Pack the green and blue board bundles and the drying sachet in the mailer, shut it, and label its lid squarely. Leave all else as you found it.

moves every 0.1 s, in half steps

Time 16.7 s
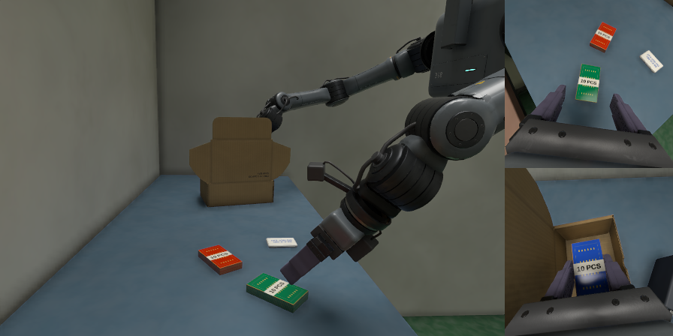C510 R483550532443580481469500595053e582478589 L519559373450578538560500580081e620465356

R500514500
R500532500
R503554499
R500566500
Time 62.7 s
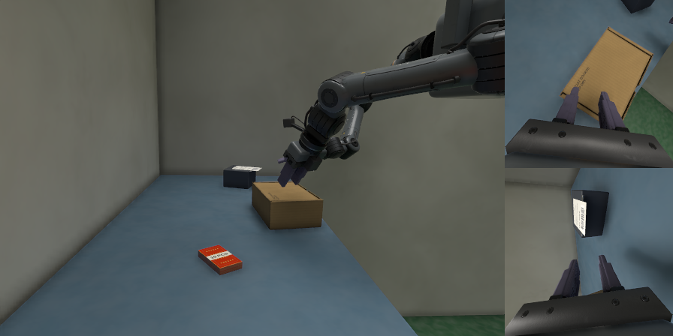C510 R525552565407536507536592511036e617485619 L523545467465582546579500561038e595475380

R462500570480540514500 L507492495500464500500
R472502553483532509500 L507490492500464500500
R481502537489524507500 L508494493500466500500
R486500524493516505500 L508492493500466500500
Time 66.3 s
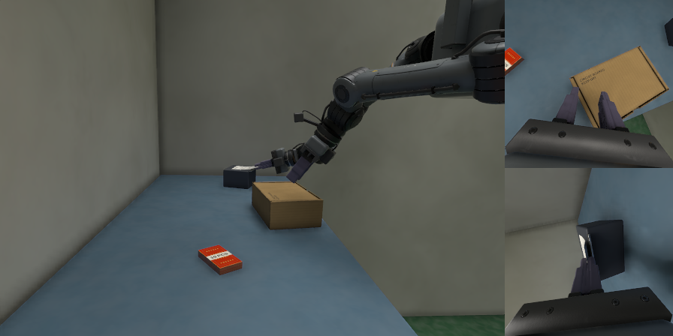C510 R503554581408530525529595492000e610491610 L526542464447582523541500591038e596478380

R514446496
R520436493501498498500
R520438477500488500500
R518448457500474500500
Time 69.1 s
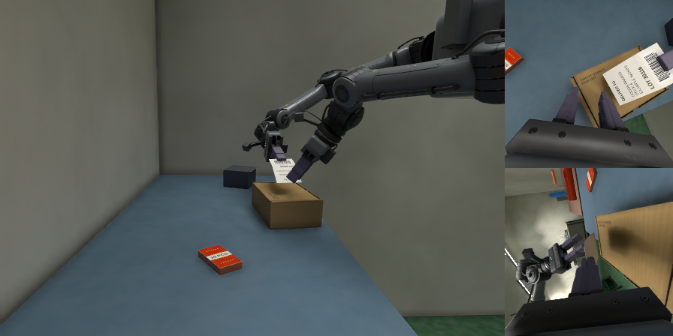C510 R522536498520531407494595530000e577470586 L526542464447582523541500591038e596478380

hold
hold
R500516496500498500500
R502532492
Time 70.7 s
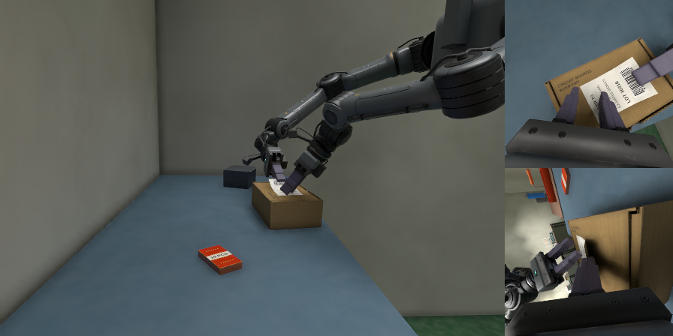C510 R522553499520544412491590543000e575474579 L523554476445582517540508591037e591484394

L501516498
L501516498
L501516498
hold
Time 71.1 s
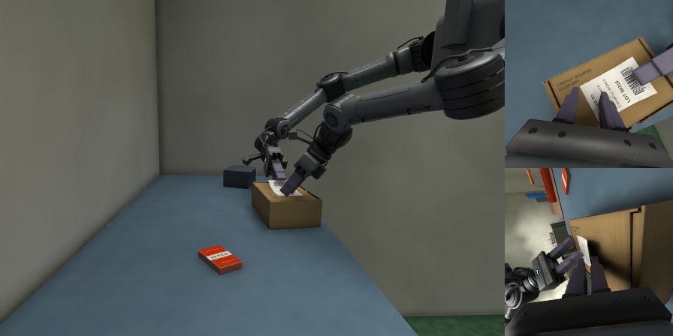C510 R522553499520544412490590543012e575474579 L523555476445581518541507591037e591484393

hold
hold
hold
hold
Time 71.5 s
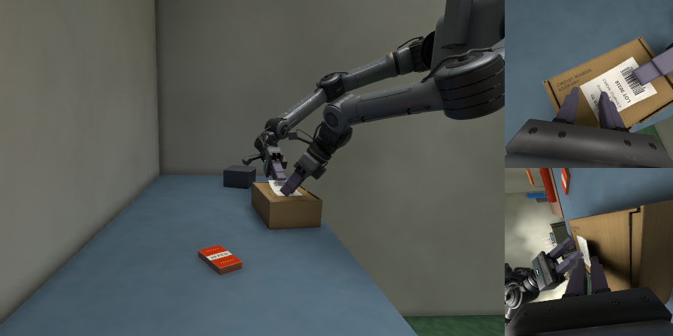C510 R522553499520544412491590543012e575474579 L523555476445581518541507591037e591484393

hold
R503498499
hold
hold
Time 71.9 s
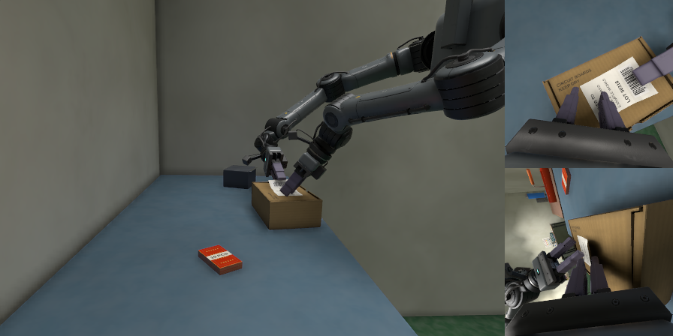C510 R522552498520544412490590543012e575474579 L523555476445581518541507591037e591484393

hold
R499500513
R497498526
R493494533
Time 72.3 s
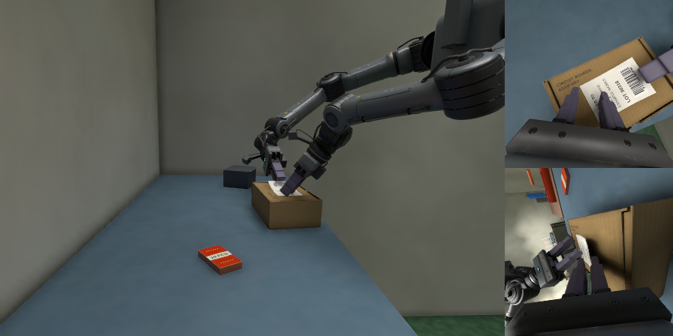C510 R522552502520544412491590543012e575473580 L523555476445581518541507591037e591484393

R494492534 L501512498
R500482537 L501498498
R507468539500500500540 L500484504
R516456544501502505540 L493476528504498498500
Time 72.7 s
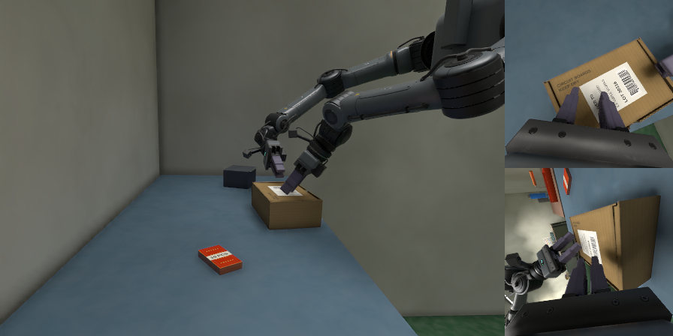C510 R522548509520544412491590543012e577469586 L523554477445582518541508591038e591484394

R521454547505506512540 L485478554512500495500
R522464538508510518540 L481484572517500494500
R524476523509512524540 L483490573518500492500
R523482516509512528540 L487504555513500494500
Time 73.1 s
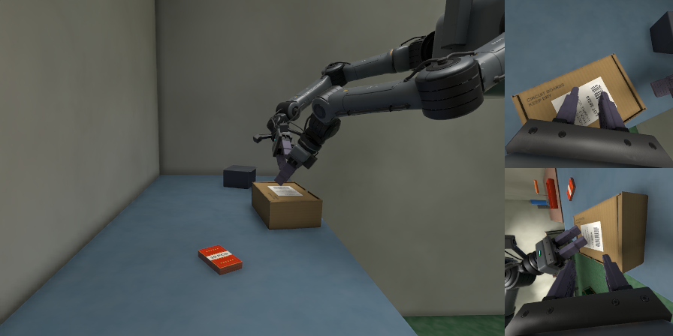C510 R527540517507551414482585549049e585460603 L520550491449582527540495591038e587485403

R521482516510512531540 L491518532508500498500
R521482516509512528540e541472549 L496524514
R519482515509512524540 L501524503
R512486511506510517540 L500520500500500500500
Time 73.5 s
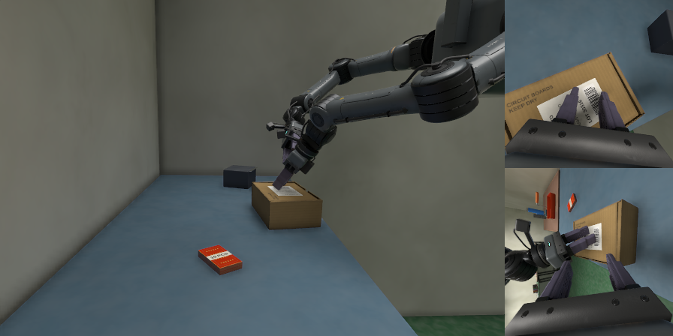C510 R532536520488557419469576558062e594454614 L519554495450581530540491591038e588486406

R508492507503506511532 L498516499
R505496503500502507500 L501516498
R502498501501500503500 L501518498496500500500
L503518499489500503500
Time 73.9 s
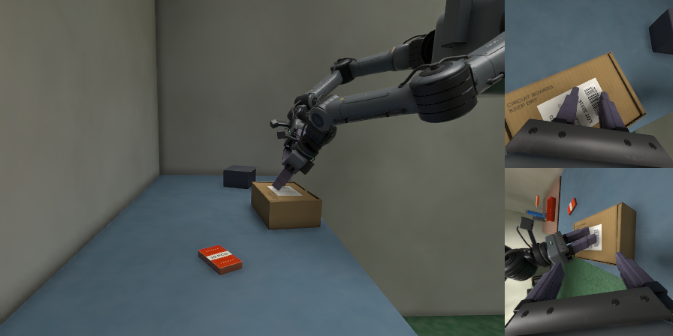C510 R533535521482557420467573560094e597453617 L519555495449582527540495591037e587486407

L502518501483500506500
L502516501480500507500
L502512501480500507500
hold
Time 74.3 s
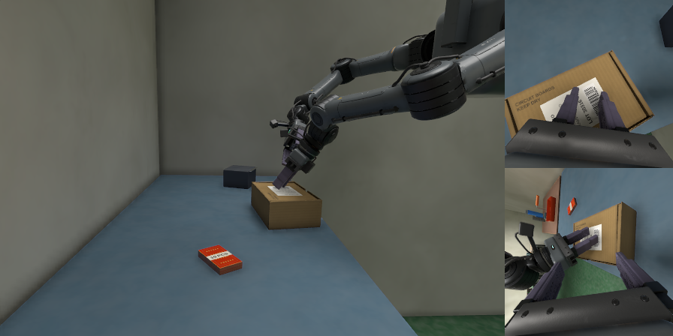C510 R533535521482557420467573560094e597453617 L519555496444581516540509591037e585485412

hold
hold
L502500497
L505484496496500500540
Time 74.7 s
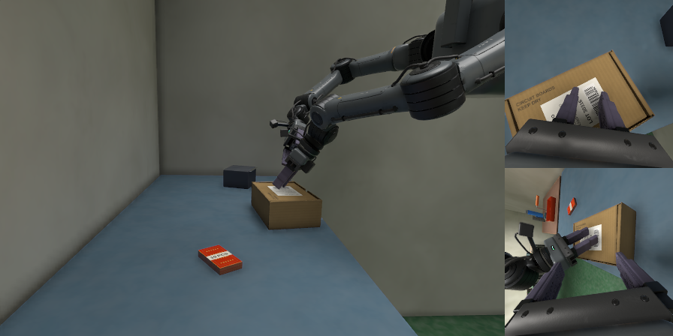C510 R532535521482557420467573560094e597453617 L519555496444581516540509591038e585485412

L517464487497500501540
R500500500 L527452477500500500540
L543452462500500500540
L556454456500500500540
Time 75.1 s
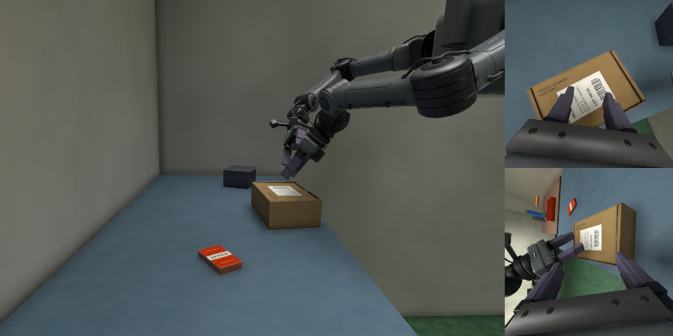C510 R532535521482557420467573560094e597453617 L527544489444581516540510591060e586484406

L563456451498500499540
L563456451498500499527
L556460456e507486460
L548464461e496464463
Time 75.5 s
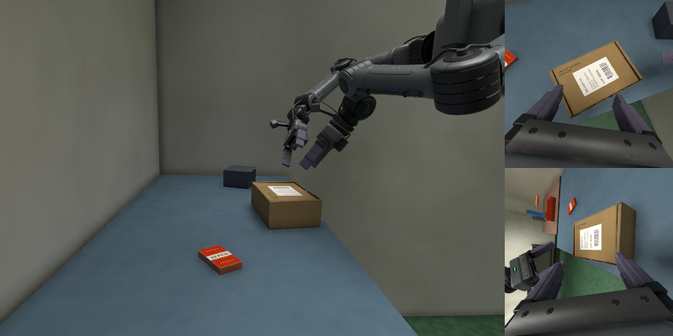C510 R533535521482557420467573560094e597453617 L539535479444581516540510591094e590482395

L538474471e490454473
L525482480e491458483
Le493476492
L502498497
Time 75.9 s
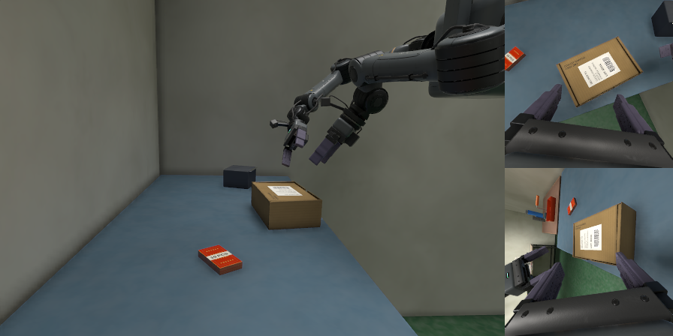C510 R533535521482557420467573560094e597453617 L544531475444581516540510591094e588474391

L500500500
hold
hold
hold
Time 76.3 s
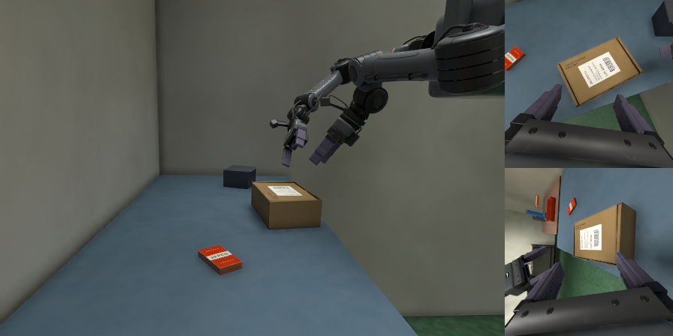C510 R533535521482557420467573560094e597453617 L544531475444581515540510591094e588474391

hold
hold
hold
hold
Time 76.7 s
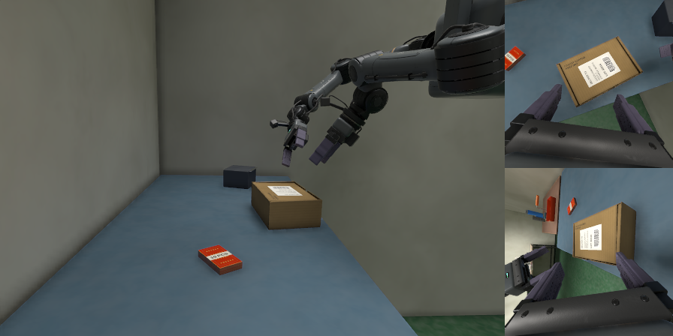C510 R533535521482557420467573560094e597453617 L544531475444581515540510591094e588474391

done
